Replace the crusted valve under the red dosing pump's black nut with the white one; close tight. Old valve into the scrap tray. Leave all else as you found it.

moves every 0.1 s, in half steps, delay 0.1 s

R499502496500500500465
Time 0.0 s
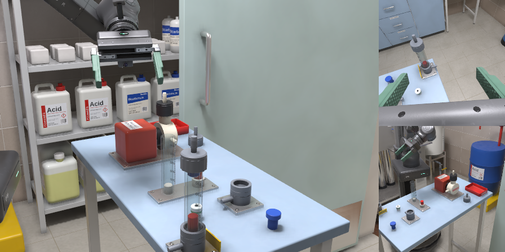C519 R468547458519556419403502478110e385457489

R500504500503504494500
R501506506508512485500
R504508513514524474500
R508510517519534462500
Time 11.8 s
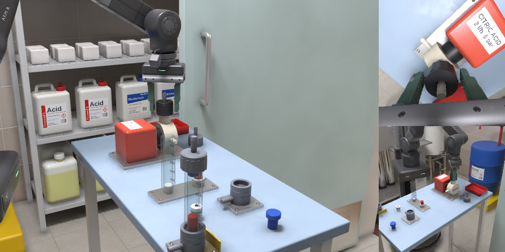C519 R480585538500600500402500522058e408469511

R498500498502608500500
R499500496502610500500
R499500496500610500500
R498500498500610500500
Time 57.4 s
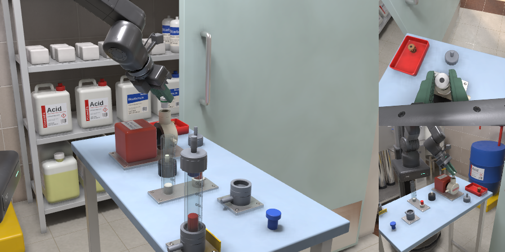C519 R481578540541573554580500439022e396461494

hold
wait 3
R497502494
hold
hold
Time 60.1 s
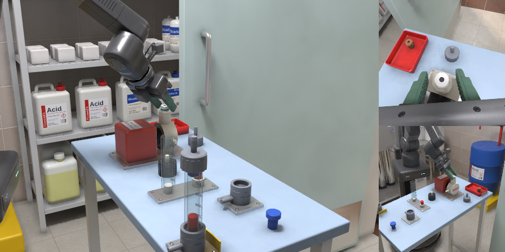C519 R481583540541573555580500440044e401463495

R495466475500504500500
R494480455500508500500
R492500426500512500500
R491518404500516500500
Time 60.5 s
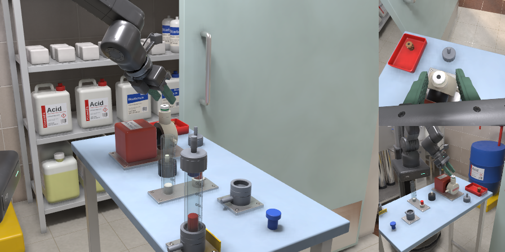C519 R481577535542573553578500438044e395460492

R490534394498520502500
R490544394498520502500
R493552400498520502500
R496554411500520502500
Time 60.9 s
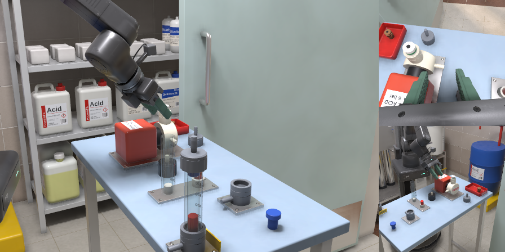C519 R479583514549574547569500428044e396460485

R499548435500514500500
R499540462498508500500
R500524484
R499508494
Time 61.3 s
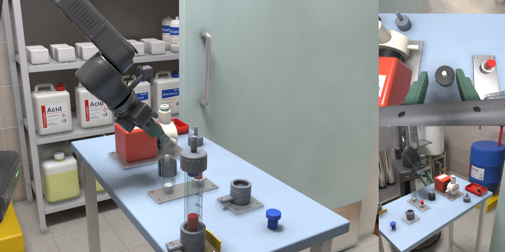C519 R479593500553574541561500421044e405463479

hold
hold
R506518503
R513534508
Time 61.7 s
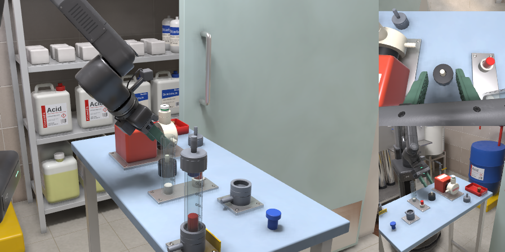C519 R479593500553575540560500420044e406464479

R517546510
R517548512
R515542510
R511532506
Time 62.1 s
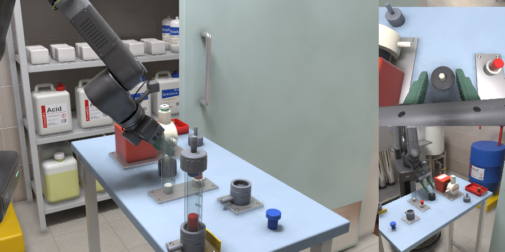C519 R483602502553575540560500420044e416469479

R504518503
hold
hold
hold
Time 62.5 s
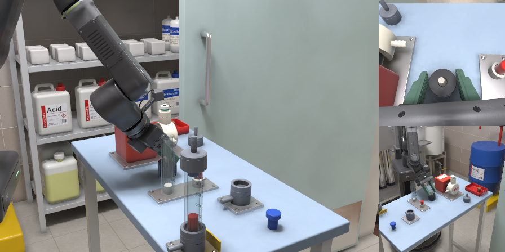C519 R485606504553575540560500420044e421472479

R499502496502500500460
R499502496502500500460
R496502497500500500460
R496502497500500500462
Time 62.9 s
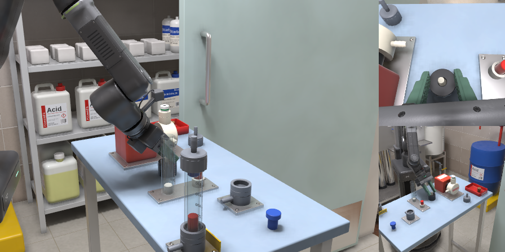C519 R485606504553574541560500420028e421472479

hold
hold
R498500498
R498488498
R498474498
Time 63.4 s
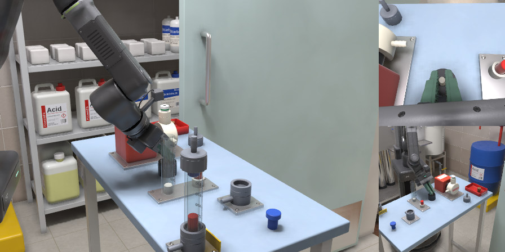C519 R485606504553574541560500420010e421472479

R496468497
R499468496
R499482496
hold
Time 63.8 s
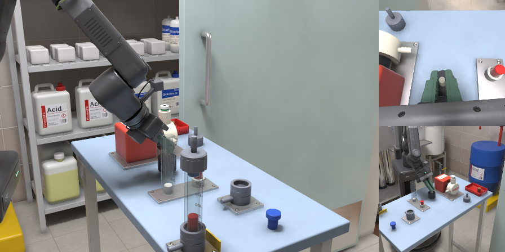C519 R485599504553574541561500420010e414468480

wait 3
R496502497
hold
R496502497
hold
hold
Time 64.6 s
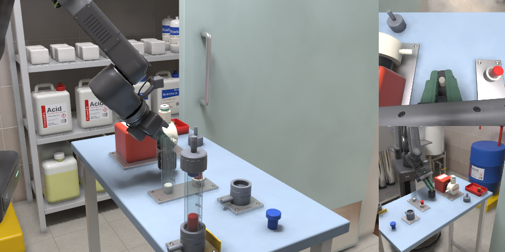C519 R485598504553574541560500420010e413468481

R498482500
R497460504
R494436517500496500500
R494422531500492500500
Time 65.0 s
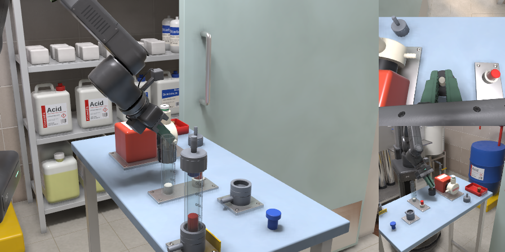C519 R485592505553575541561501421010e409465482

R494416546500488498500
R492418557500486498500
R491424569500484500500
R490432577500482500500
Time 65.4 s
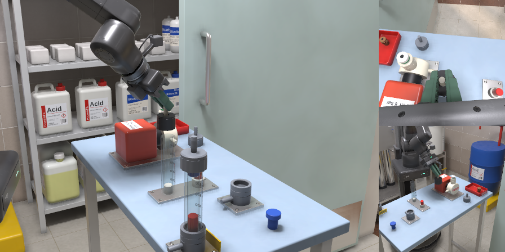C519 R483574517549574545568500427010e393459486

R491444582502482500500
R489456579502482500500
R491478565500486500500
R494500548500490500500
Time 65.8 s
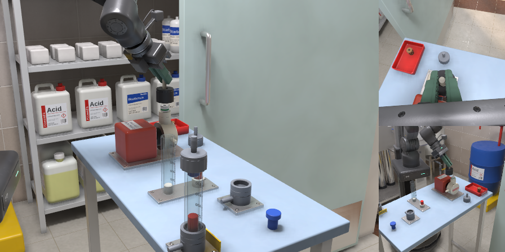C519 R481562535542575551577500436010e384457489

R497518526502494500500
R497528506
R497520496
R497508496
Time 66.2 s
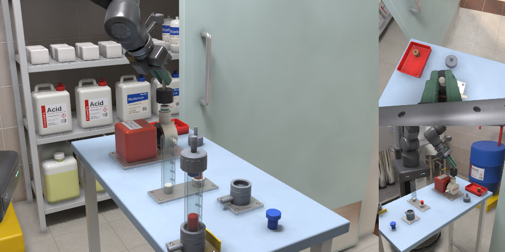C519 R481566540540575553579500439010e387457492

hold
R499502496
hold
R499508496
R499516496
